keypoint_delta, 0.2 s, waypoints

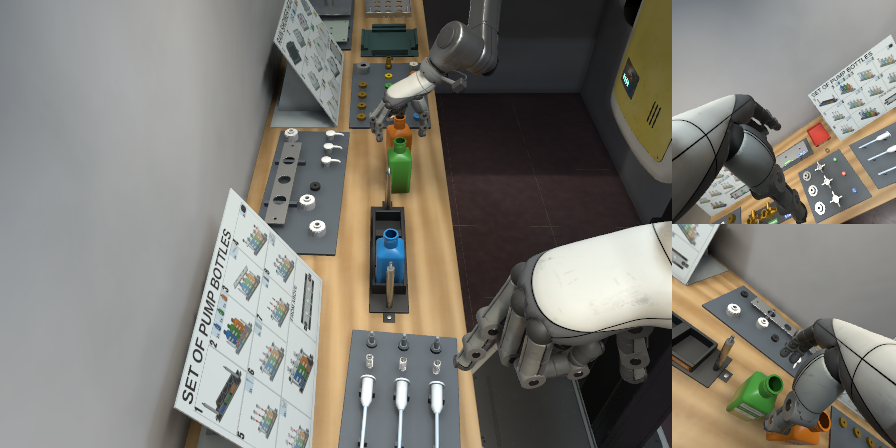R 120 748 1047, 0 100 0, -100 0 0, 81, tips 11 2 134, 26 99 135, 7 99 135, -11 44 71. L 146 371 225, 0 100 0, 100 0 -4, 74, tips 9 10 133, 16 -112 134, 6 -47 80, -11 -44 72. Base. Camera 1760, -3 70 71, 100 4 0

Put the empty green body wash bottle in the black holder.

R500517500504499501495499499t500500500i500500500m500500500r500500499 L500500500496500500505500500t500500500i500500501m500500500r500500500 B500500500
